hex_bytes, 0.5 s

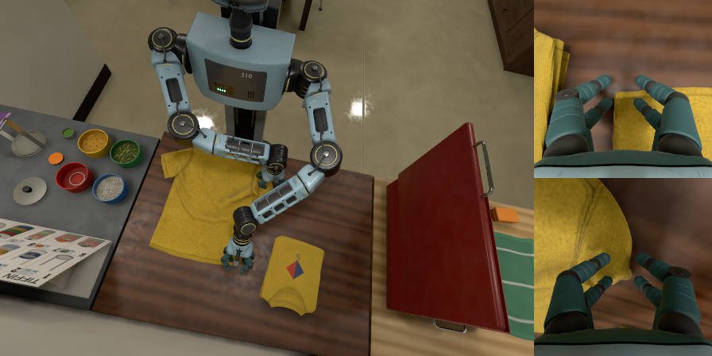R 110 961 378, 0 100 0, 98 0 21, 32, tips 19 -24 131, 19 24 131, -19 24 131, -19 -24 131. L -10 954 57, -10 85 -52, -98 0 19, 31, tips 19 24 131, 19 -23 131, -19 -24 131, -19 24 131. Base. Camera 1783, 9 92 38, 99 -10 0

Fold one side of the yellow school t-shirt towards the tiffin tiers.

7FF7FF85C800800800B6B8008008008008008008008008008008008007CD7FE854800800800B73800800800800800800800800800800800800800800800
